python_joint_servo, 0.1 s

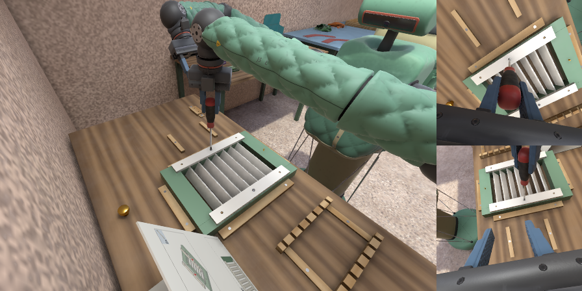R joints 130 65 -115 108 -37 73 121, 676 -293 252, -6 66 -75, 100 9 0, 52. L joints 108 16 -87 92 107 -97 -53, 723 -126 217, 0 0 -100, -76 65 0, 29. Torso joints 464. Camera 990 320 532, -42 -62 -67, -84 54 3
right.servo_j([2.276, 1.134, -2.015, 1.882, -0.642, 1.271, 2.119])
right.gripper.move(0.052)
left.servo_j([1.881, 0.273, -1.514, 1.605, 1.870, -1.697, -0.923])
left.gripper.move(0.029)
torso.move(0.464)

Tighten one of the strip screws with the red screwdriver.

left.servo_j([1.868, 0.276, -1.503, 1.610, 1.860, -1.698, -1.123])
left.gripper.move(0.000)
